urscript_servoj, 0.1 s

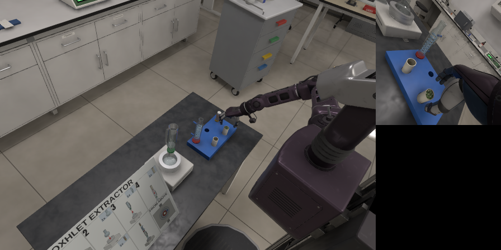R joints 70 72 -116 91 104 -9 -28, 435 -344 826, 0 0 -100, 87 50 0, 54, tips 13 6 105, 20 72 105, 5 73 106, -8 34 55, -18 33 50. Torso joints 732. Base. Camera 77 432 1709, 41 -52 -75, -69 -71 12
servoj([1.2279, 1.2585, -2.0270, 1.5810, 1.8173, -0.1644, -0.4900])
rq_move(84)
set_thumb([0.013, 0.006, 0.105])
set_index([0.020, 0.072, 0.105])
set_middle([0.005, 0.073, 0.106])
set_ring([-0.008, 0.034, 0.055])
set_little([-0.018, 0.033, 0.050])
set_torso([0.732])
set_base([0.000, 0.000, 0.0000])

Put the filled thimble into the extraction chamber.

servoj([1.1782, 1.2404, -1.9889, 1.5510, 1.8652, -0.1576, -0.5449])
rq_move(115)
set_thumb([0.013, 0.011, 0.105])
set_index([0.020, 0.066, 0.105])
set_middle([0.005, 0.068, 0.106])
set_little([-0.017, 0.033, 0.050])
set_base([0.000, 0.000, 0.0003])
